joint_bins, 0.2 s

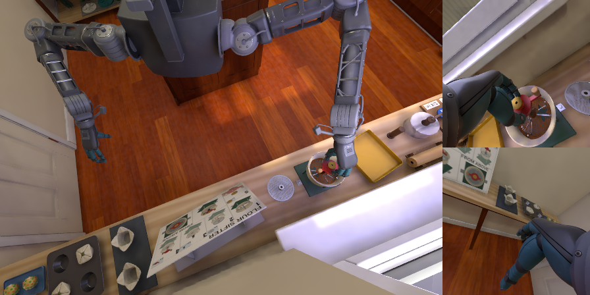R joints 89 107 -104 144 -129 53 -131, 371 -366 142, 0 0 -100, 100 0 0, 96, tips 15 -12 123, 21 106 124, 4 106 125, -13 107 122. L joints 26 112 -47 112 73 -35 48, 441 584 171, 0 0 -100, -92 -39 0, 40, tips 15 -19 124, 23 -73 126, 7 -74 125, -10 -40 66. Torso joints 293. Base. Camera 665 244 943, -35 -10 -93, -4 99 -9

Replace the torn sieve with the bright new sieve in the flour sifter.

128 128 128 128 128 128 128 255 128 128 128 128 128 128 128 128 128 128 128 128 128 128 128 128 128 128 128 112 128 129 128 128 126 128 128 126 128 128 128 128 128 128 128 128
